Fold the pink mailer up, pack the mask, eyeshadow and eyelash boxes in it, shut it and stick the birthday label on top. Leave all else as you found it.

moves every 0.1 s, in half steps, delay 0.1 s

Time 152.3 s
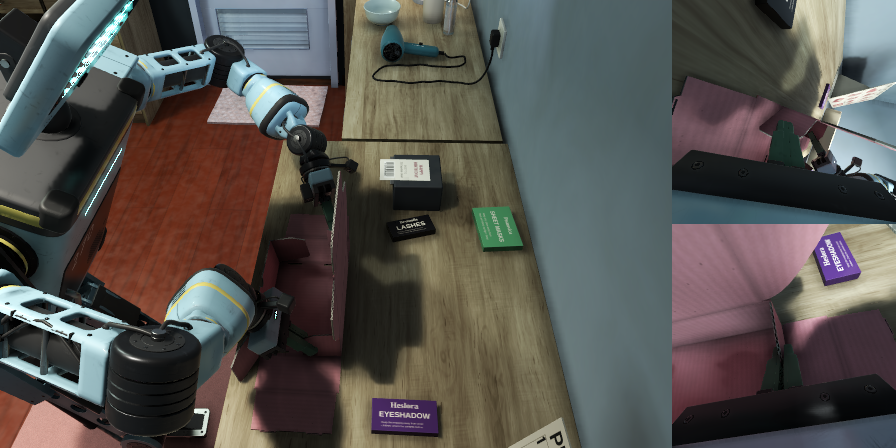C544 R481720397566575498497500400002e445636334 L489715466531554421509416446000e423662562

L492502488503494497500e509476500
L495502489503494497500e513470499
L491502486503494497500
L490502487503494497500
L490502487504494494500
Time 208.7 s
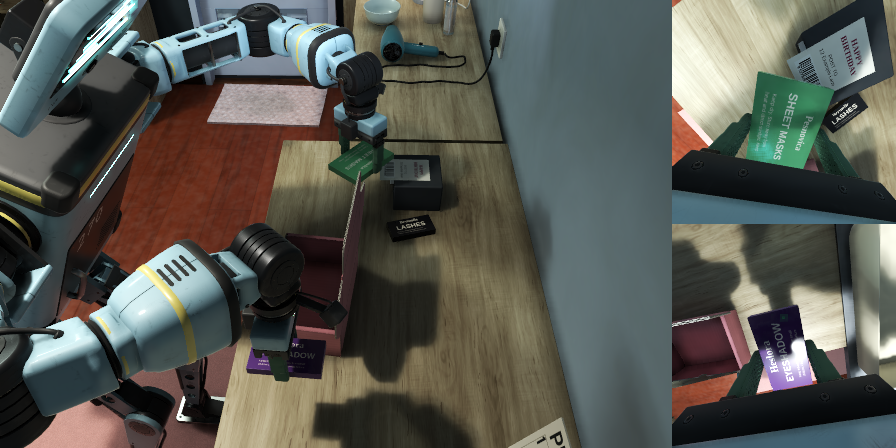C544 R475680367501600500489500401057e415617320 L506695503501600500573500431084e451642557

hold
hold
hold
hold
hold
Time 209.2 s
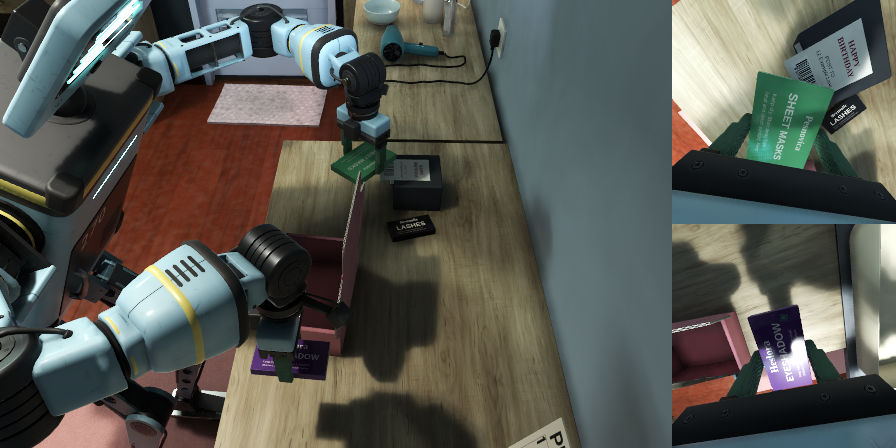C544 R476681367500600499489499401057e416617320 L506695503500600500573500431084e452642557

hold
R478532504500502500500 L469498470500516500500
R458568508500504500500 L441498439500530500500
R449582508502506499500 L429500427500536500500
R452574507502506499500 L432500428500536500500
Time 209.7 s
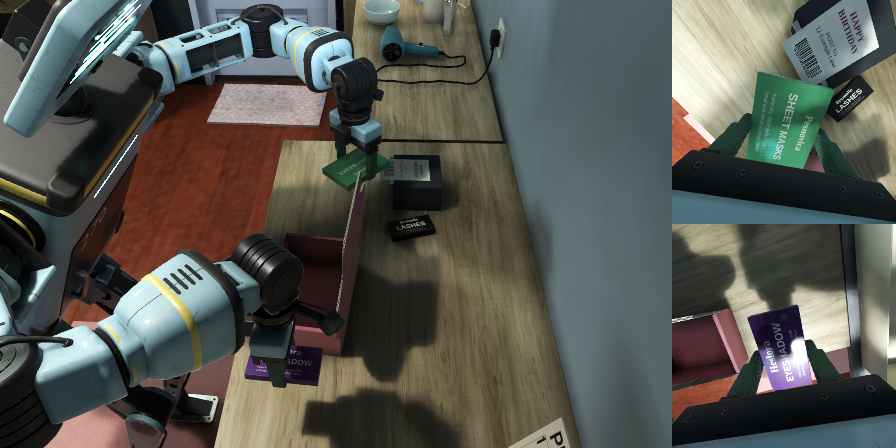C544 R472688368500600499488499401057e415620318 L500695496501600500565500424084e452642556

R469546505e491512489 L436500428501536502500
L443502425501536502500
L455504422500536500500
R500500500 L464506417500536500500e531498444
L474508411500536500500e534498431
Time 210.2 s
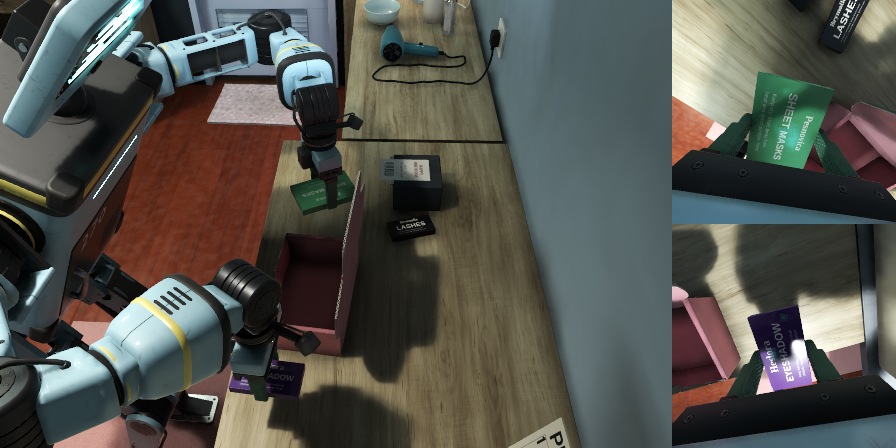C544 R465698369500600500485500401057e413624316 L483696474501600500532500405084e459642544

L484510408500536500500e534502425
L490512406498536501500e531506415
L495510403498536501500e526504413
L497512402500536500500
L498512409500534500500
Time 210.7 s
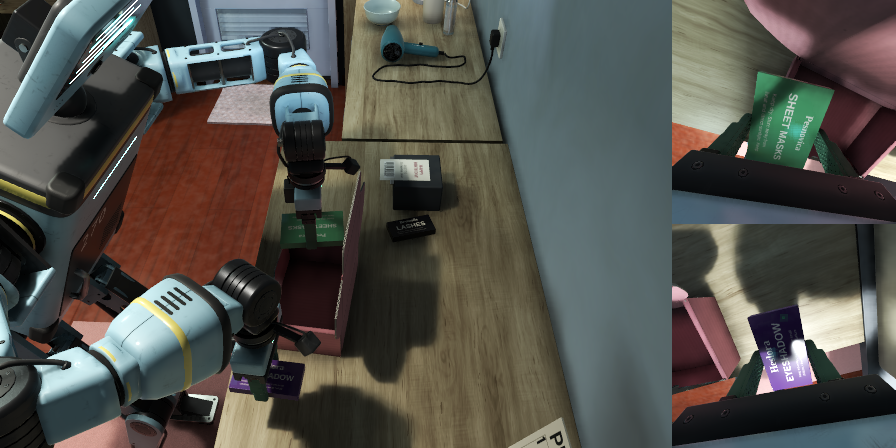C544 R465698369500600500485500401057e413624316 L480699448500600500498500400084e467643521

L498508444499522498500
hold
L501498502
hold
hold
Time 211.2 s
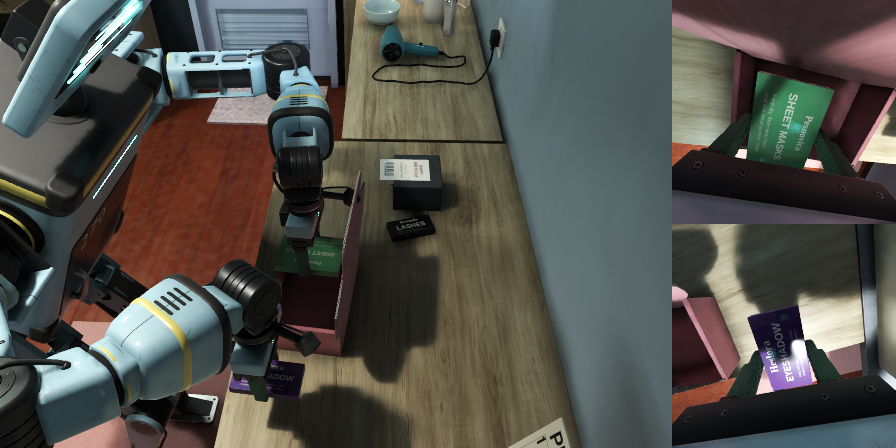C544 R465698370500600500485500401057e413624316 L479700438500600500484500401084e468644514

hold
L502498499
R501500497
hold
hold
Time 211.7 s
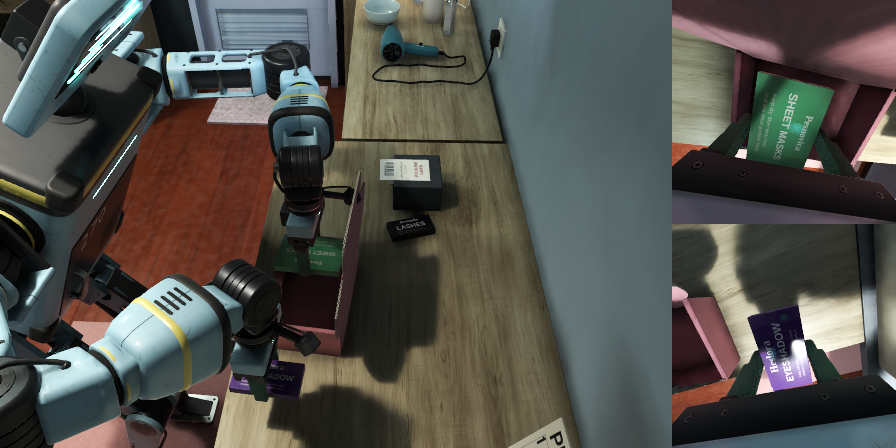C544 R465698369500600500485500401057e413624315 L480700438500600500485500401084e468644514

hold
L504540500
L508580498500502500500
L506592499
L504580498
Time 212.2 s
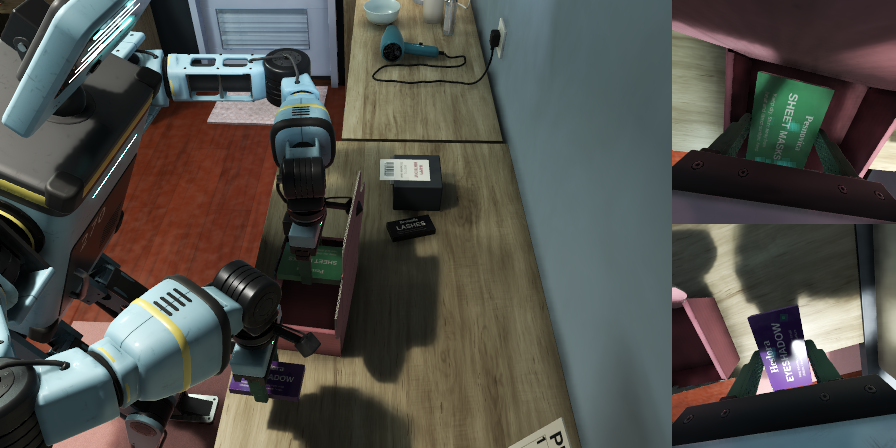C544 R465698369500600500485500401057e413624315 L481711438500600500484500401084e468651513

L500562500
L498542501
L500520500
L500506500500500500510
hold
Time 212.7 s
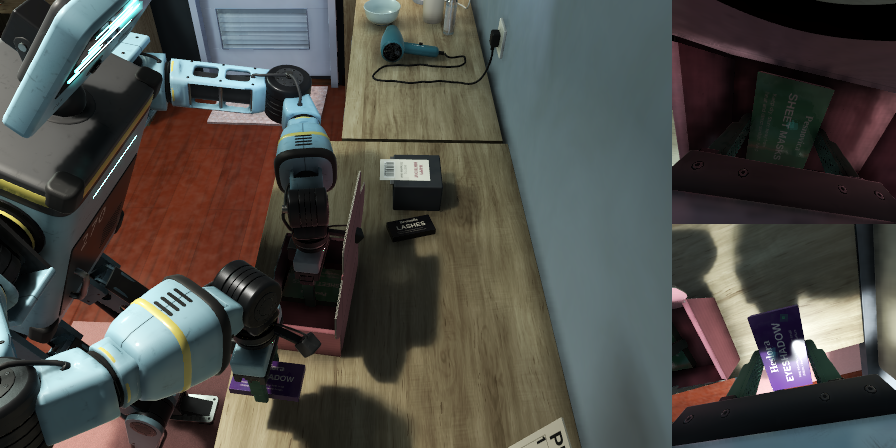C544 R465698369500600500485500401057e413624315 L481723438500600500484500401084e467656512

hold
hold
hold
hold
L500456500
L500412500
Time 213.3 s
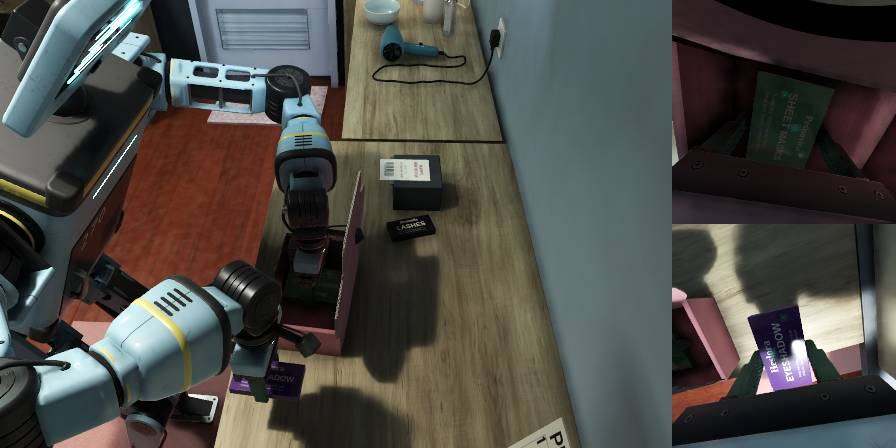C544 R465698369500600500485500401057e413624315 L481723438500600500484500401094e467656512

L499396503
L498406510
L501428535
R502500508 L503452565
R510502546 L505470588e485478582
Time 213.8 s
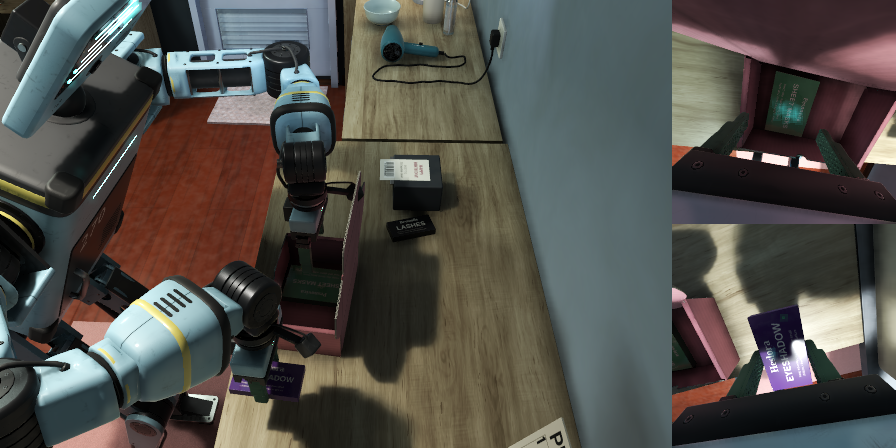C544 R465699369500600500485500401057e413624315 L481699443501600500484500401094e468645517

R519502584 L506480599
R521502603 L506484603
R523502606500502500500e567488573 L507484602
R521504603e563488579 L507484600
R522504600 L505484601
